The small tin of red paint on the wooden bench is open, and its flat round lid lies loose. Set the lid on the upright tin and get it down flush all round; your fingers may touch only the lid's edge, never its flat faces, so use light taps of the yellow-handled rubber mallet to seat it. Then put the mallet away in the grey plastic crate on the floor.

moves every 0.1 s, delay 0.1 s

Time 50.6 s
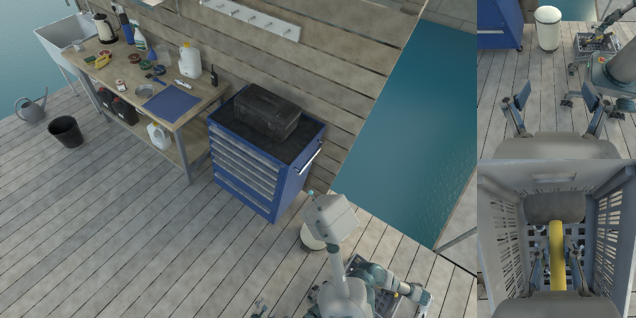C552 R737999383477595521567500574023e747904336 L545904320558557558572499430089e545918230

R501541498496500496500
R501530498498500498500
R501520497
R502515497
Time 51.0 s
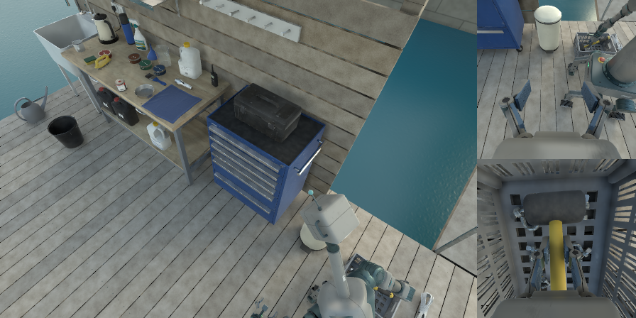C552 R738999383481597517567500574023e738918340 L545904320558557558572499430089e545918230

R502515497
R502515497
R501516497
R502517498
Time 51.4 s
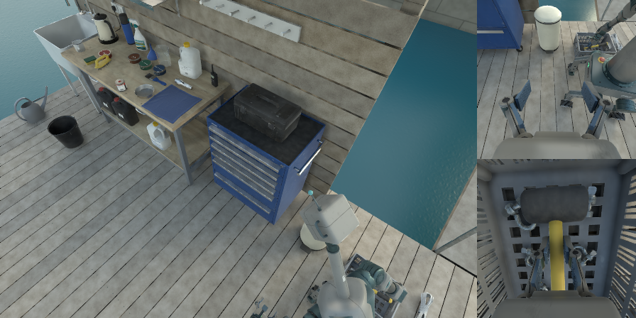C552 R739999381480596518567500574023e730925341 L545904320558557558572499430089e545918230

R502517498
R503515498499499499500
R501515499498499499512
R500511498
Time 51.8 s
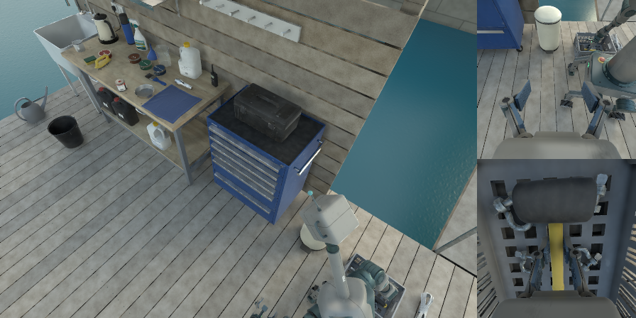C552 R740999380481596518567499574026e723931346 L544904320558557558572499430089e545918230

hold
R499503502 L501497500500500501500
R501500500500500500500
hold
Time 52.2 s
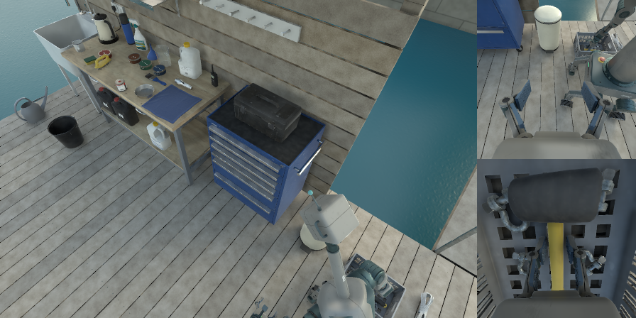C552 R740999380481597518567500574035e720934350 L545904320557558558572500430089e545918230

hold
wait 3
R501499500
hold
R501499500
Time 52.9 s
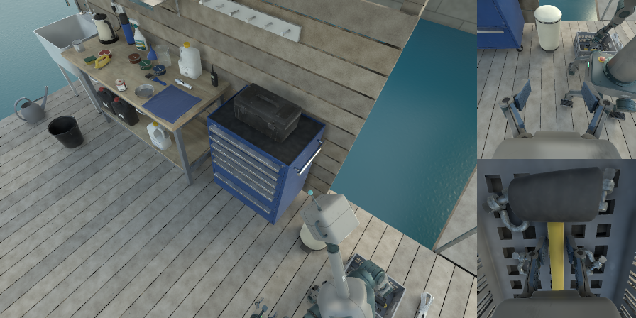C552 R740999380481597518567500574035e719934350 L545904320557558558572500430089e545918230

hold
hold
R501486500
R501472500
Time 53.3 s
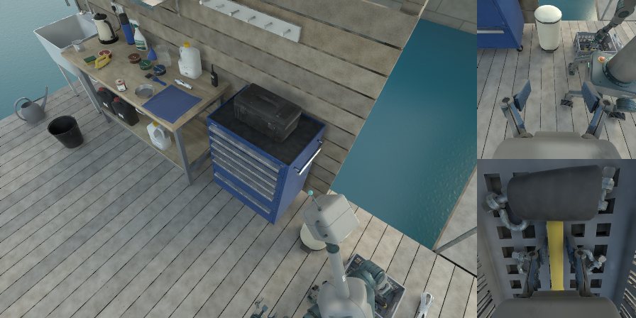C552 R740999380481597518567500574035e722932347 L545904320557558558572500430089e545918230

R501458498
R500449498
R500444497e546443487
R500442497502501503509e538444490
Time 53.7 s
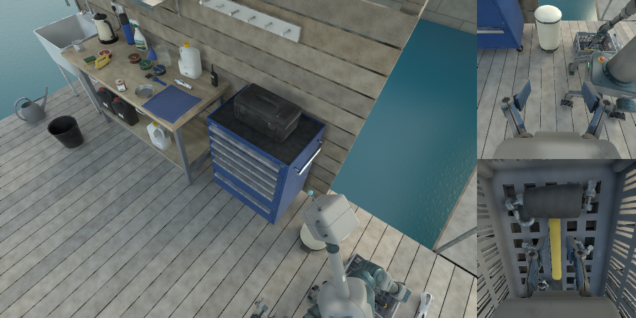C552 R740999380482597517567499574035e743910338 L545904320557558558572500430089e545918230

R500442498505501506500e524452476
R500442498507500510520
R502445499511500513500
R503449499513500515513
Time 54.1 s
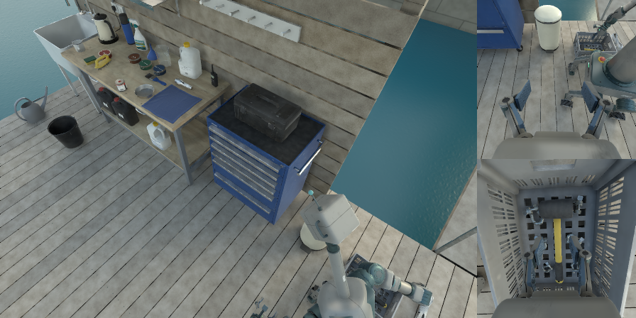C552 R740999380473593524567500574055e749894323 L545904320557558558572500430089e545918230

R504454498514500515500
R504457498515500515513
R504459498515500515500
R504460498514500515507
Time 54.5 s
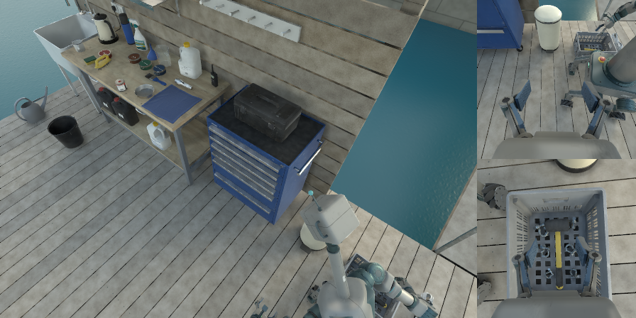C552 R742993378452577543567500574076e741893307 L545904320557558558572500430089e545918230

R503468498511500512500
R502479498508501508500
R501489499504501505500
R501496500502500502500
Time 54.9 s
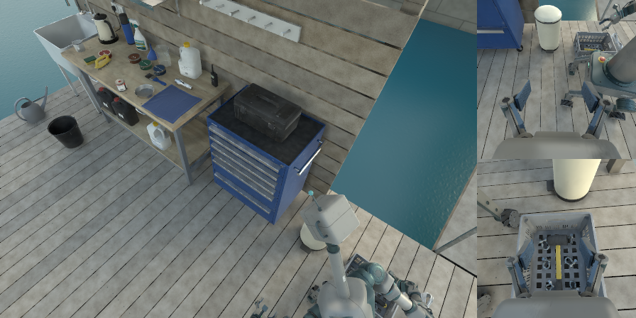C552 R743984378444565551567500574080e738893303 L544904320557558558572500430089e545918230

R501499500
hold
hold
hold
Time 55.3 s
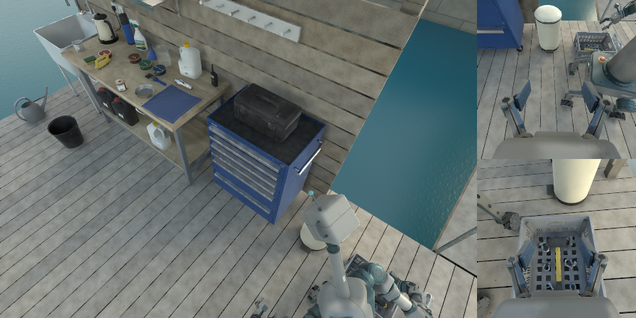C552 R743984378444564552567499574080e738894303 L544904320557558558572500430089e545918230

hold
hold
hold
hold
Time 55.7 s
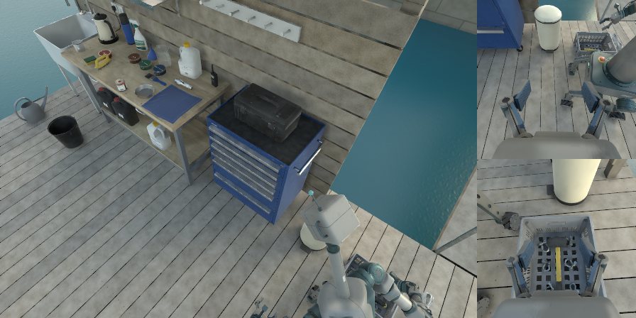C552 R743984378443564552567499574080e738894303 L545904320557558558572500430089e545918230

hold
hold
hold
hold
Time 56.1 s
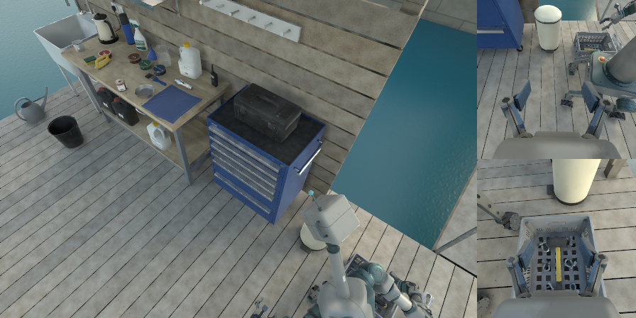C552 R743984378444564552567499574080e738894303 L545904320557558558572500430089e545918230

done
